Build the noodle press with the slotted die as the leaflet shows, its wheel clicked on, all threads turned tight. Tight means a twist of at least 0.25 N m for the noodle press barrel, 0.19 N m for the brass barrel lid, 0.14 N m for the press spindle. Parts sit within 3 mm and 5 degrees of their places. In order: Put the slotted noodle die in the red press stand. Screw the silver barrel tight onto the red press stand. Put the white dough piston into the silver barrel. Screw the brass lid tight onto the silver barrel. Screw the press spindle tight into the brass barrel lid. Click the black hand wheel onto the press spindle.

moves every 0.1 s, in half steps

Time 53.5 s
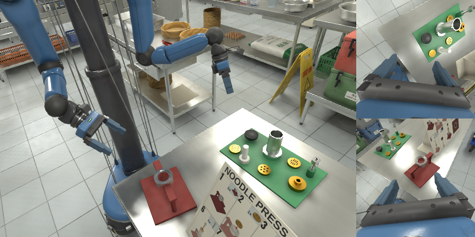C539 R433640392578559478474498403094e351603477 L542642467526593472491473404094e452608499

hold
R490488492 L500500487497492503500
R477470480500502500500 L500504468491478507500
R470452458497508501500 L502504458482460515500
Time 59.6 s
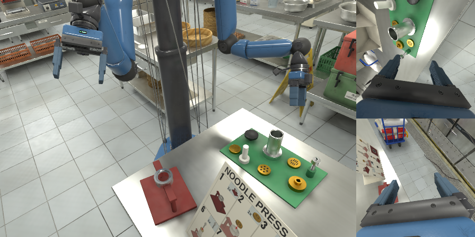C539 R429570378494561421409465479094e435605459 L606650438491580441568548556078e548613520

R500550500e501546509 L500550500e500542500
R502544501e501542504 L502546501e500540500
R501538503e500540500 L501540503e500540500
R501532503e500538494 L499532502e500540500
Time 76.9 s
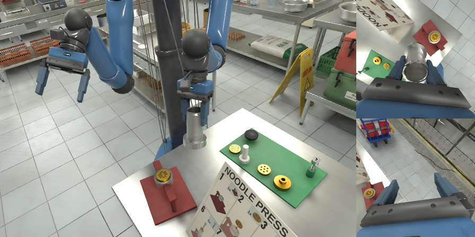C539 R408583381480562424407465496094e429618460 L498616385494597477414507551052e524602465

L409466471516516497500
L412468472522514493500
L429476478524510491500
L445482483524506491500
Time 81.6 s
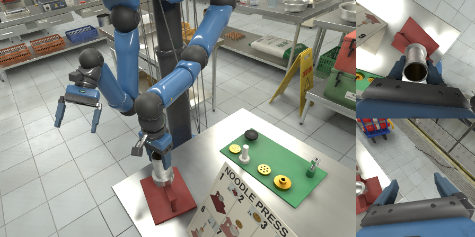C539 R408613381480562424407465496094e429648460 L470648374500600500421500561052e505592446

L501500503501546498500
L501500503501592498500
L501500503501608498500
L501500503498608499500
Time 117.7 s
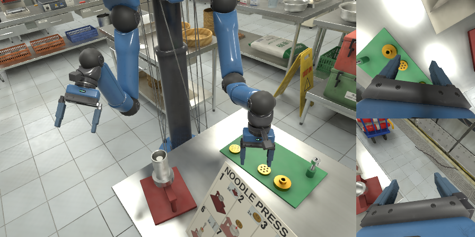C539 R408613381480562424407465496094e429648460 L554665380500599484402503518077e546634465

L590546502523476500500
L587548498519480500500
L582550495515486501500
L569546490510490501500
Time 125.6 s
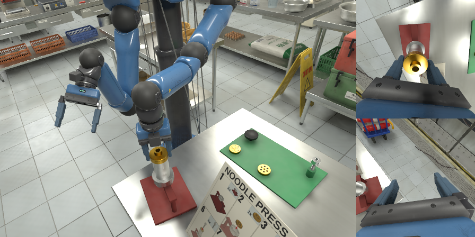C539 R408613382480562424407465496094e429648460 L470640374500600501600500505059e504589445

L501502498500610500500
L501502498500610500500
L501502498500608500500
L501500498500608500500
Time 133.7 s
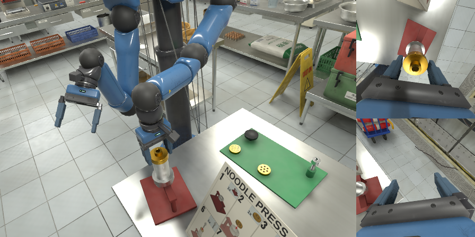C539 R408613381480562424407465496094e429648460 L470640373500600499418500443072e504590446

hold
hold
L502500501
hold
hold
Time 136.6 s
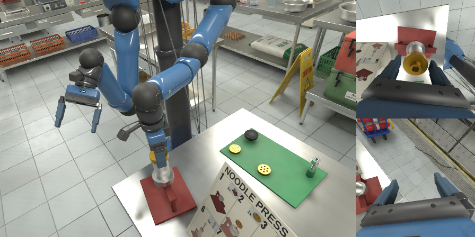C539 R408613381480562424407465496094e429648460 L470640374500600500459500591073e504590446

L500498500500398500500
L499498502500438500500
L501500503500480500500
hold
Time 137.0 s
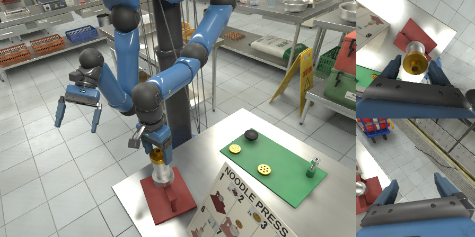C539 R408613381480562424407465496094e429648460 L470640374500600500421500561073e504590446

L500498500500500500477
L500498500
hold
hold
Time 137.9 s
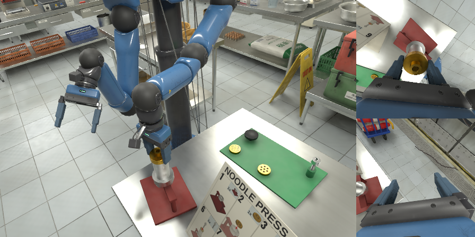C539 R408613381480562424407465496094e429648460 L470640374500600500421500561059e504590446

L500500500500594500500
L500500500500608500500
L500500500500608500500
L500500500500608500500
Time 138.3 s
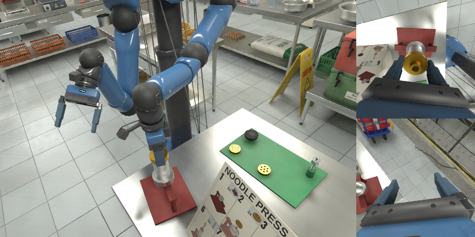C539 R408613381480562424407465496094e429648460 L470640374500600500485500599059e504590446

L500500500500608500500
L500500500500608500500
L500500500500610500500
L500500500500610500500
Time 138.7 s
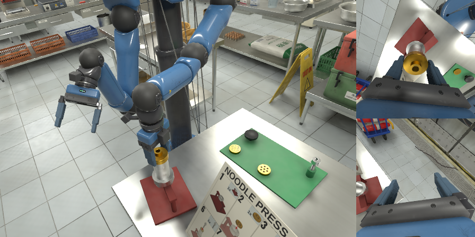C539 R408613382480562424407465496094e429648460 L470641374500600500564500577059e504590445

L500500500500608500500
L500500500500608500500
L500500500500608500500
L500500500500610500500
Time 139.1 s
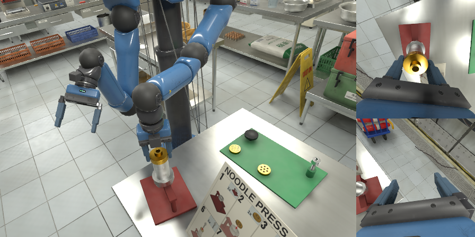C539 R408613381480562424407465496094e429648460 L470641374500600500600500505059e504590445

L500500500500610500500
L500500500500608500500
L500498500500608500500
L500498500500610500500
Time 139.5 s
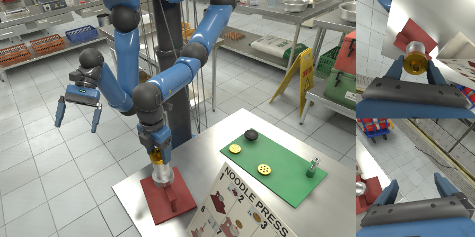C539 R408613381480562424407465496094e429648460 L470641374500600500570500429059e504589445

L498498499500610500500
L498498499500608500500
L498498499500608500500
L500498500500610500500
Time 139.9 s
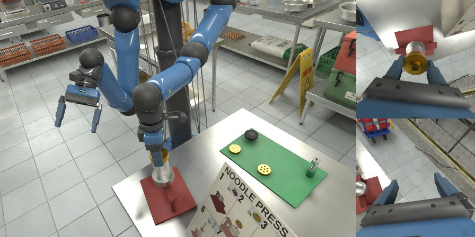C539 R408613381480562424407465496094e429648460 L470641374500600500494500400059e504589445

L500498500500602500513
L500498500500562500500
hold
hold
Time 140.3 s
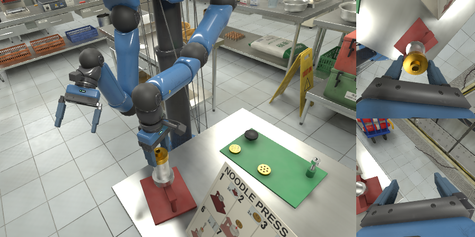C539 R408613381480562424407465496094e429648460 L470641374500600500448500415069e504589445

L499500502500500500500
hold
hold
hold
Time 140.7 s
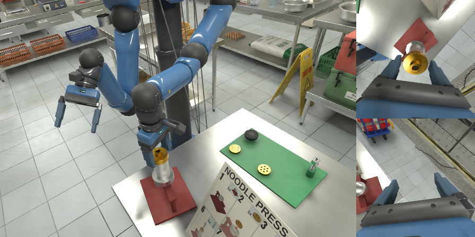C539 R408613381480562424407465496094e429648460 L470641374500600500448500415072e504590446

L500500500500456500500
L500500500500410500500
L500500500500396500500
L500498500500396500500
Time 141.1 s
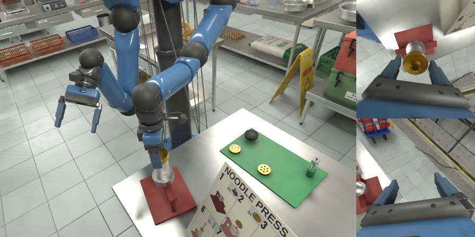C539 R408613381480562424407465496094e429648460 L470641374500600500509500400072e504589445

L500498500500396500500
L501498503500394500500
L501500503500394500500
L500500500500396500500
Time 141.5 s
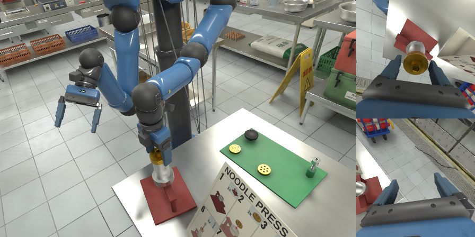C539 R408613381480562424407465496094e429648460 L470641374500600500578500437072e504590445

L500500500500396500500
L500498500500396500500
L500498500500396500500
L500498500500394500500
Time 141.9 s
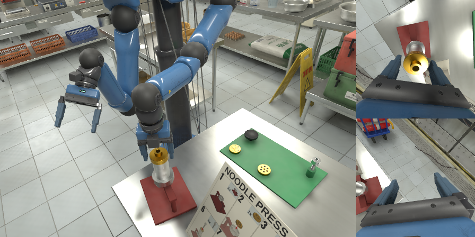C539 R408613381480562424407465496094e429648460 L470641374500600501599500513072e504589445

L499500502499396502500
L499500502499396502500
L500500500500396500500
L500500500500394500500
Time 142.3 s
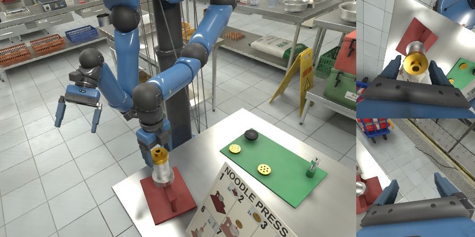C539 R408613381480562424407465496094e429648460 L470641374500600500559500581072e504590445

L500500500500394500500
L500500500500396500500
L500498500500396500500
L499500502500402500500
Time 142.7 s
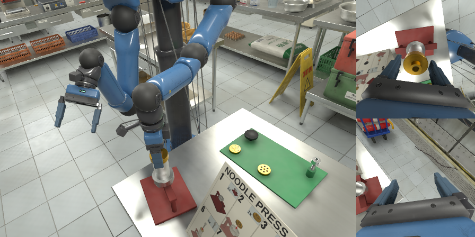C539 R408613381480562424407465496094e429648460 L470641374500600500483500599072e504590446

L500500500500440500500
hold
L500498500
L499498502500500500477
hold
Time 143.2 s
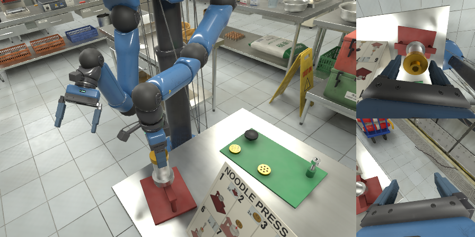C539 R408613381480562424407465496094e429648460 L470641374500600500466500594072e504590446

hold
L502500501
hold
L500500500
hold
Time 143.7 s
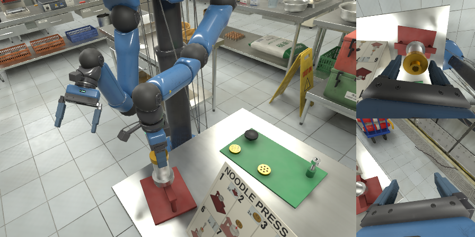C539 R408613381480562424407465496094e429648460 L470641374500600500466500594064e504590446

hold
hold
hold
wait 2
L500498500500544500500
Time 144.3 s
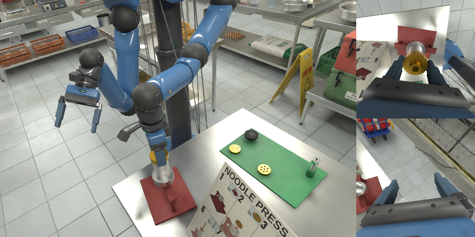C539 R408613381480562424407465496094e429648460 L470641374500600500471500596060e504590446

L500498500500588500500
L500498500500600500500
L500498500500600500500
L500498500500602500500
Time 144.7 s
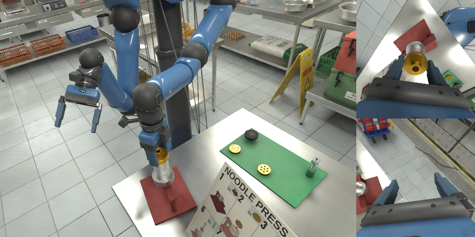C539 R408613381480562424407465496094e429648460 L470641374500600500546500589060e504590446

L500498500500604500500
L500498500500602500500
L500498500500602500500
L500498500500602500500
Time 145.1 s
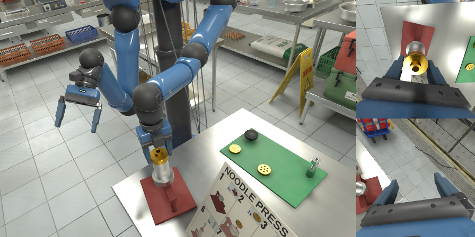C539 R408613381480562424407465496094e429648460 L470641374500600500595500530060e504590445

L500498500500602500500
L500498500500602500500
L500498500500602500500
L498498499500602500500
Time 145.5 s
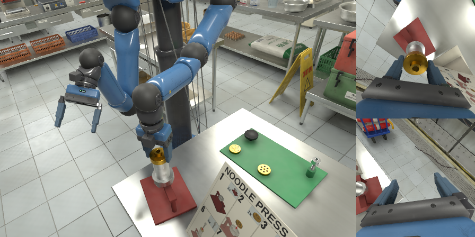C539 R408613381480562424407465496094e429648460 L470641374500600501589500454060e504590445

L498498499500602500500
L498498499500602500500
L498498499500602500500
L498498499500602500500
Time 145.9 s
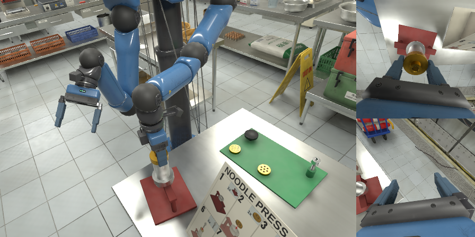C539 R408613381480562424407465496094e429648460 L470641374500600500530500405060e504589445

L498498499500602500500
L498498499500602500500
L498498499500598500500
L498498499500586500500
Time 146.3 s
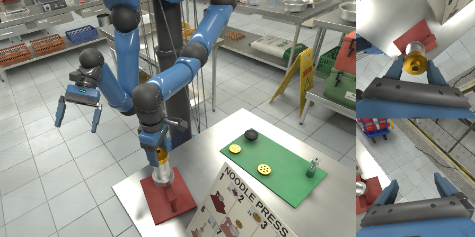C539 R408613381480562424407465496094e429648460 L470641374500600500457500410060e504589445

L497498501500570500500
L497498501500550500500
L497498501500534500500
L497498501500518500500
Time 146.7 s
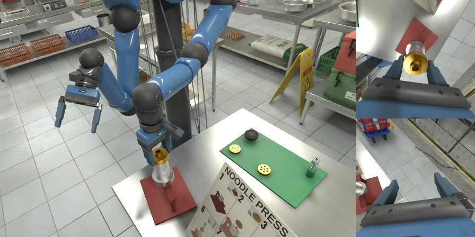C539 R408613381480562424407465496094e429648460 L470641374500600500431500427060e504590446

L497498501500510500500
hold
hold
L499498502500504500517
hold
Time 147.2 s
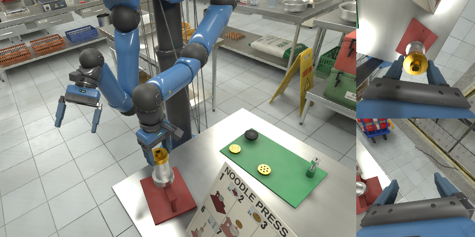C539 R408613381480562424407465496094e429648460 L470641374500600500430500428060e504590446

hold
hold
L500500500
hold
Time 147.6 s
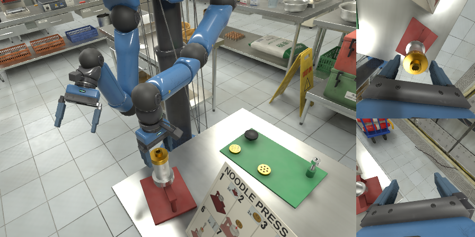C539 R408613382480562424407465496094e429648460 L470641374500600500429500429077e504590446

hold
hold
hold
hold
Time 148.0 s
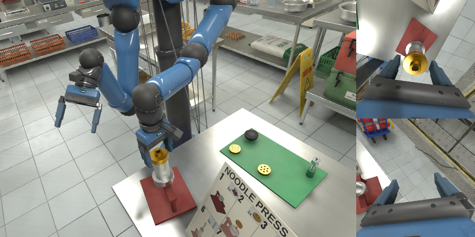C539 R408613381480562424407465496094e429648460 L470641374500600500429500429077e504590446

L506470502
L512446502499498502500
L529450502494490504500
L547466506490484505500
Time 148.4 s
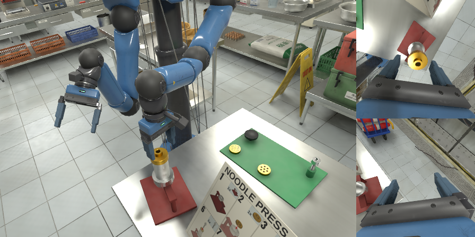C539 R408613381480562424407465496094e429648460 L475632374498600497433496426077e506593446

L559474506485480507500
L564482503478470514500
L569490503473460516500
L575496505473450518500
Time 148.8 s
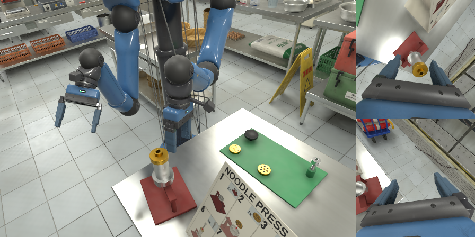C539 R408613381480562424407465496094e429648460 L489628375491597477455476414077e515612451

L585502506480436521500
L597506508488424523492
L601510507493418525500
L603516508496418524484
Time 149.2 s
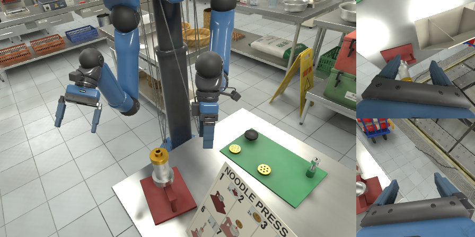C539 R408613381480562424407465496094e429648460 L511630376492593463515465408076e527625458

L602518510500418525500
L600520511502418526483
L600522511502418524500
L601522514504418525493
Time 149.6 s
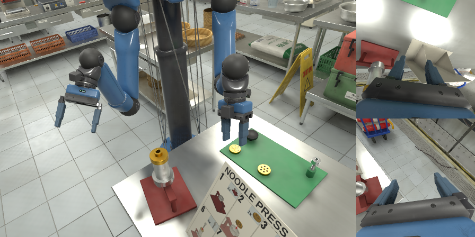C539 R408613381480562424407465496094e429648460 L533635379498592461573474437046e537632463

L599524513504418525500
L600526511507418523500
L599528513507418523500
L599530513507416523500
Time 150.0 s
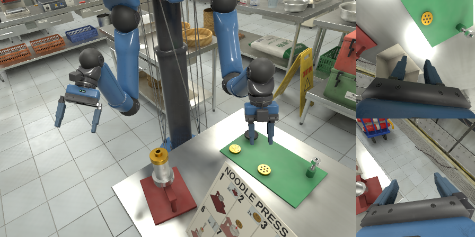C539 R408613381480562424407465496094e429648460 L556641382504594466600493493046e546634465

L597530512507418522500
L595530512509418522500
L595532514512416521500
L595534514514418520500
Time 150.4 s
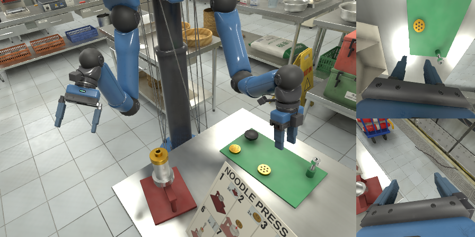C539 R408613381480562424407465496094e429648460 L577648385506597478584507554046e556632465

L593536513518422517500
L591536512522430516500
L590538510525444515500
L583540505521458512500
